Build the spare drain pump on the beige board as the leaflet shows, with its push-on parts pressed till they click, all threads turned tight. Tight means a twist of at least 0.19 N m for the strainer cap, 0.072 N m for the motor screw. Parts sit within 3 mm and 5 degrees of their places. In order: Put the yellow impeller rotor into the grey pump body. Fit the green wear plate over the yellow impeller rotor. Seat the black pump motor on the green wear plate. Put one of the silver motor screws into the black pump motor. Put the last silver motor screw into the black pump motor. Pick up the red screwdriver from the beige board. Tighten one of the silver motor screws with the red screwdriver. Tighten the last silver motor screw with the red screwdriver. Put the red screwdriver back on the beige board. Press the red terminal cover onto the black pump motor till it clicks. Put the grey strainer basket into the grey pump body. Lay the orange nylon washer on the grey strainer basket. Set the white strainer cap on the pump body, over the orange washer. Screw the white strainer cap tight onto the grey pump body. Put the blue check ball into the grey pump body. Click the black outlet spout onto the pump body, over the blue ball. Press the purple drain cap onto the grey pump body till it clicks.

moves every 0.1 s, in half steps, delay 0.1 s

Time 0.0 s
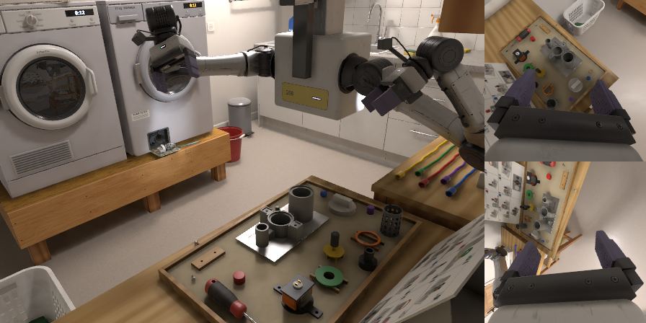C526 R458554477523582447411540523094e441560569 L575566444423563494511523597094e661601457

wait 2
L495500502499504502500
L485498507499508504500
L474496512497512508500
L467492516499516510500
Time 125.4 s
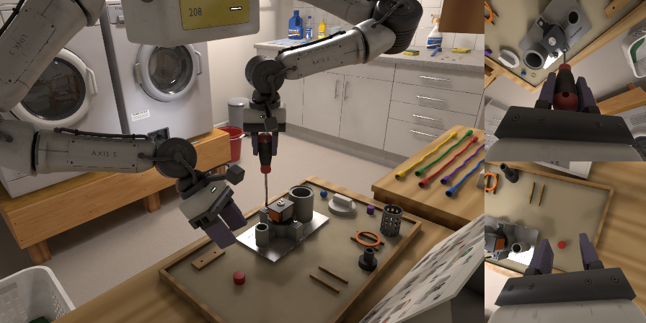C526 R494605380556580478464500407046e391544375 L513587435500600500400500503032e588521459

L504500499500392500500e498556542
L504500501500394500500
L503502503500400500500
L502506501500436500500
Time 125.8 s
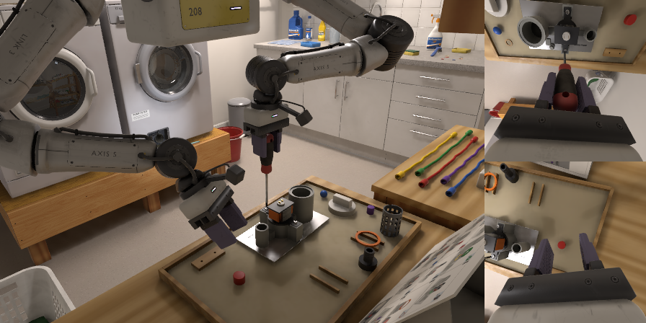C526 R494605380556580478464500407046e391544375 L513587435500600500433500426032e588535469

L500512500500478500500
L499510497501518498500
L497506501503540499500
L499506502502534501500
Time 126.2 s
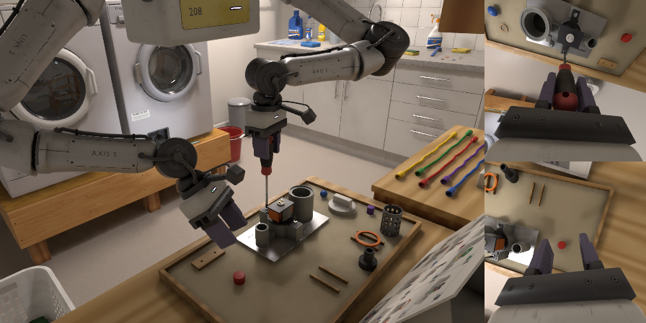C526 R494605380556580478464500407046e391544375 L513588435500600500431500428032e587535468

hold
hold
hold
L499506502500532500500
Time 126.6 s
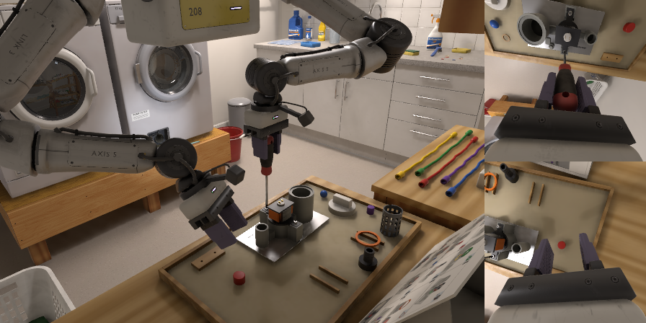C526 R494605380556580478464500407046e391544375 L513588435500600500427500432032e588534468

L497506501500562500500
L497506501503576499500
L497506503501576498500
L497506503500576500500
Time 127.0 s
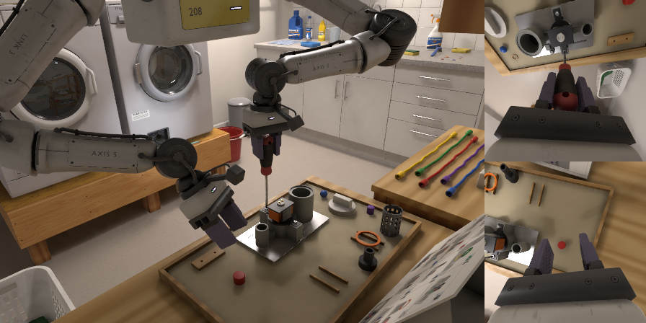C526 R494605380556580478464500407046e391544375 L513588435500600500404500474032e588527463

L499506504502576501500
L497506503503578499500
L497506503501578498500
L499506504500578500500
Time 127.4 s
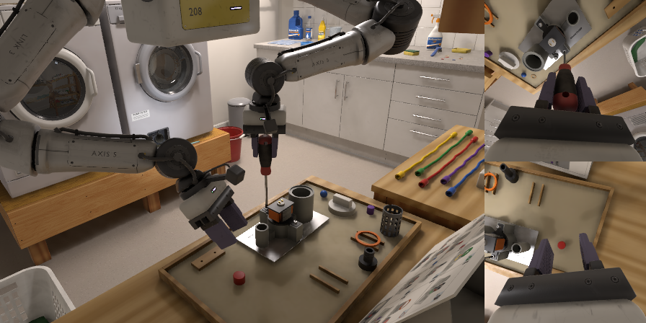C526 R494605380556580478464500407046e391544375 L512588435500600500404500528032e587519457

L499506504502572501500
L499504504502546501500
hold
hold
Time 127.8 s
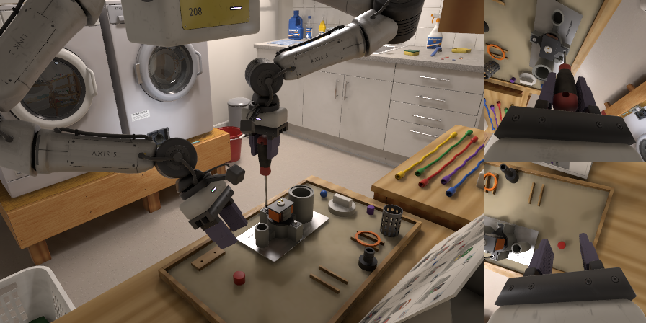C526 R494605380556580478464500407046e392544375 L512589435500600500418500558032e587515454

L501504503
hold
L501498503
L499492502501494498500
L500490500503458499500
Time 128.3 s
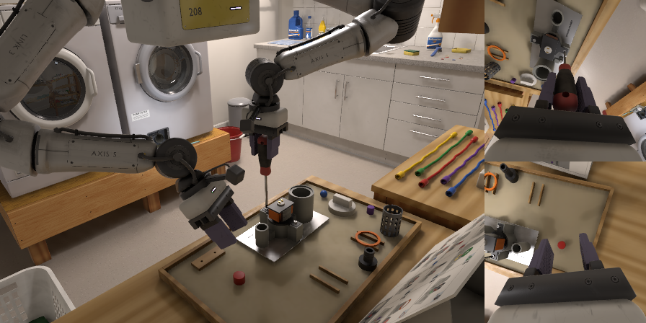C526 R494605380556580478464500407046e391544375 L512588436500600500417500556032e587514454

L503494499502418501500e508542531
L504500499500396500500
L502500501500394500500
L503500499498394499500
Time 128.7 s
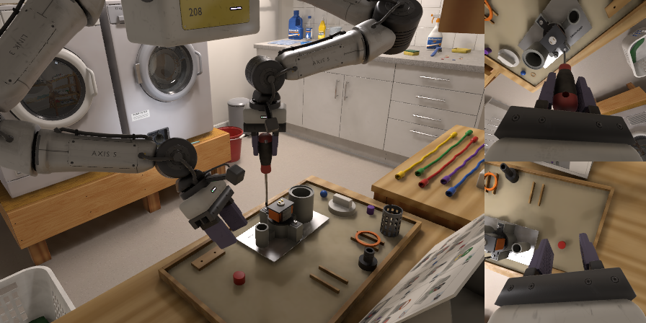C526 R494605380556580478464500407046e391544375 L512587435500600501400500493032e588524461

L504500499501392498500
L504500501501392498500
L502502501500398500500
L502508501498436499500
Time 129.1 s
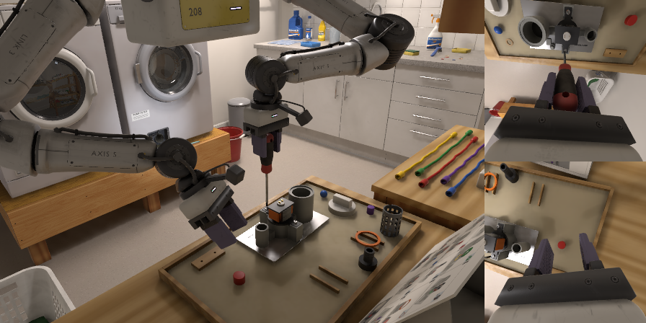C526 R494605380556580478464500407046e391544375 L513587435500600501433500425032e588534468

L500512500500480500500
L501510498500520500500
L500510500498542499500
L499510502498534499500
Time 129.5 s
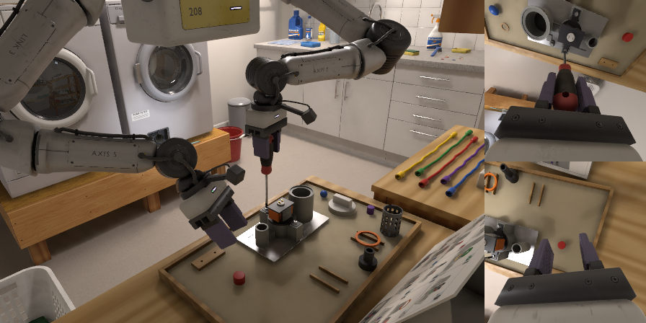C526 R494605380556580478464500407046e392544375 L513588435500600501431500428032e588534468

hold
hold
L500510500500532500500
L498510499500564500500
